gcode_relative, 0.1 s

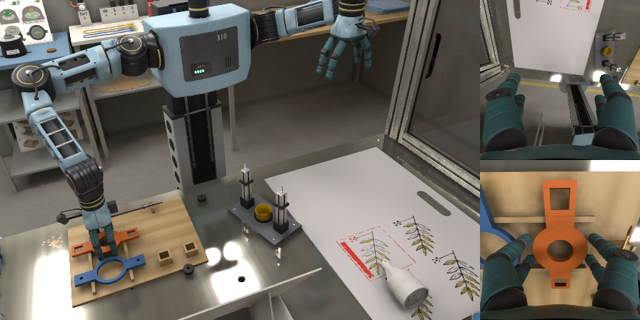R 368 -472 28, 0 0 -100, -99 12 0, 82, tips 19 -49 131, 19 49 131, -19 49 131, -19 -49 131. L 481 214 407, 0 0 -100, 0 -100 0, 112, tips 19 66 131, 19 -66 131, -19 -66 131, -19 66 131. Base. Camera 1202 -488 794, -73 38 -57, 49 87 -4

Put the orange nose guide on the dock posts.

T1 G91 G1 X0.0 Y0.0 Z0.0 A0.0 B0.0 C0.0 S74.8
T1 M100 (thumb) 0.0 6.5 0.3
T1 M100 (index) 0.0 -6.0 0.4
T1 M100 (middle) 0.0 -6.2 0.4
T1 M100 (ring) 0.0 6.3 0.4
